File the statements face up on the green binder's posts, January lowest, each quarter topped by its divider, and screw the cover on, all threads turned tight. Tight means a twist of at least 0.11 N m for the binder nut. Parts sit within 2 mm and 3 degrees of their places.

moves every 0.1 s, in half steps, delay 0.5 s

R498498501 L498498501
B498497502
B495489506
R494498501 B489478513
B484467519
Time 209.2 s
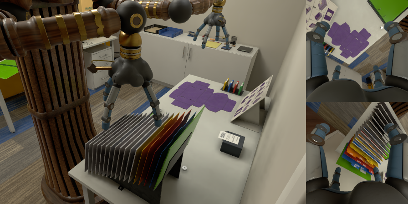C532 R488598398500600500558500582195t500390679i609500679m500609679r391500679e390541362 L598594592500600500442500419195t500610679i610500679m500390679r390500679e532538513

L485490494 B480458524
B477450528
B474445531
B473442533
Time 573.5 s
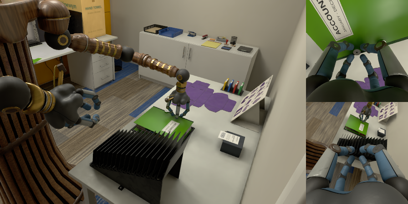C532 R453607403541561568567531432028t500477678i524501679m500524679r477500679e330553311 L552704545500600500400499496035t500527679i527500679m500473679r472500678e462625597

L497500499500402500500
L498498501502402499500
L497500499502404499500e496524484
L497498499502404499500t500497500i498500500m500502500r501500500
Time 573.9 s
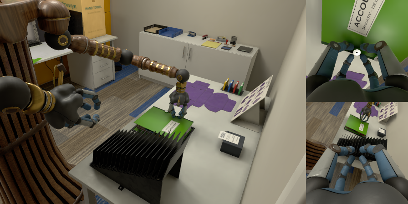C532 R453607403541561568567531432028t500477678i524501679m500524679r477500679e330553311 L552703545500600500430499429035t500527679i527500679m500473679r472500678e461630595

L497498499500402500500t500495500i495500500m500505500r504500500e496526481
L498498501500404500500t500495500
L498498501502432499500t500495500i495500500m500505500r504500500
L497498499502470499500t500495500i495500500m500505500r505500500
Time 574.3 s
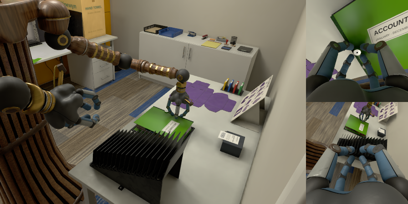C532 R453607403541561568567531432028t500477678i524501679m500524679r477500679e330553311 L552704545500600500497500400035t500527679i527500679m500473679r472500678e459635592

L497498499t500499500i495500500m500505500
Li494500499m500501499r505500500
Lt500497498i497500498m500503498r501500499
Lt500493497i493499496m500508496r506500497
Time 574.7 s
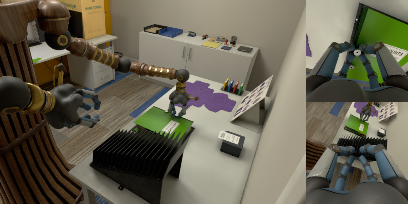C532 R453607403541561568567531432028t500477678i524501679m500524679r477500679e330553311 L552704545500600500558500419025t500522679i523500679m500477679r476500679e458641589

Lt500490495i488499493m500513494r511500494
Lt500489495i485500492m500514493r513500493
Lm500514493
Li487500493m500513493r511500494
L497496499t500493496i490500495m500510495r508500496
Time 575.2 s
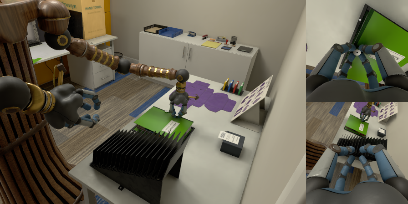C532 R453607403541561568567531432028t500477678i524501679m500524679r477500679e330553311 L552704545500600500561500421020t500520679i520500679m500480679r480500678e458642589

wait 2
L497498499500542500500e507482508
L497498499500584500500
L497496499498596501500t500492496i489500494m500511494r510499495e511468515
L497496499498598501500t500491496i487501494m501513494r511499495
L497498499500598500500t500490496i486502493m501514493r512499494e511468512
L498496501500598500500m502514493
L498498501498598501500r511498494
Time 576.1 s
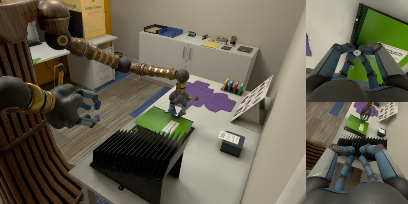C532 R453607403541561568567531432028t500477678i524501679m500524679r477500679e330553311 L552704545500600501533500406020t500520679i519500679m500480679r480501678e458639591

L498498501498598501500t500491495i487503493e510474506
L498498501500598500500
L498498501500598500500e512472505
L498498501498598501500
